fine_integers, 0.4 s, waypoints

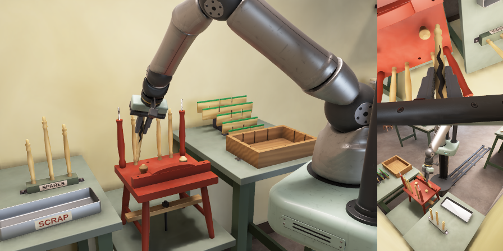R 651 111 218, 48 -4 -88, 49 84 23, 15. Base. Camera -215 820 585, 65 -70 -30, -74 -68 -1
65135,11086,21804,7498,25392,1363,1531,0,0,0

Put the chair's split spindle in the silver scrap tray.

66694,19587,20134,12949,25886,3950,0,5,0,-1
